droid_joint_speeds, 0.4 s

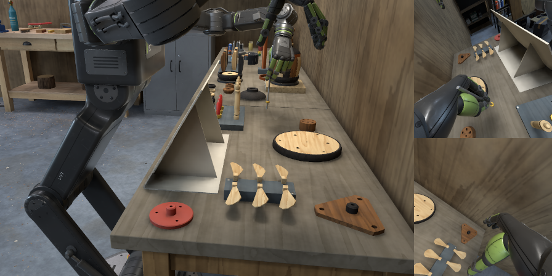R joints 98 54 -66 120 -105 98 -118, 448 -203 375, 0 0 -100, 100 0 0, 96, tips 15 -12 123, 21 106 124, 4 106 125, -13 107 122, -28 104 102. L joints 72 58 -66 90 111 -87 -46, 436 262 204, -23 7 -97, -15 98 10, 0, tips 15 -42 124, 24 -51 125, 6 -48 125, -10 -41 61, -22 -40 55. Torso joints 455. Base. Camera 373 -1008 464, -11 93 -36, 99 12 1

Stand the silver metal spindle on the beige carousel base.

[0.00, 0.00, 0.00, 0.00, 0.00, 0.00, 0.00, 0.00, 0.000, 0.000, 0.000, 0.000, 0.000, 0.000, 0.000, 0.000, 0.000, 0.000, 0.000, 0.000, 0.000, 0.000, 0.000, 0.12, -0.60, -0.08, -0.51, -0.34, 0.20, 0.47, 1.00, 0.000, 0.000, 0.000, 0.000, 0.000, 0.000, 0.000, 0.000, 0.000, 0.000, 0.000, 0.000, 0.000, 0.000, 0.000, 0.000, 0.000, 0.000, 0.000]
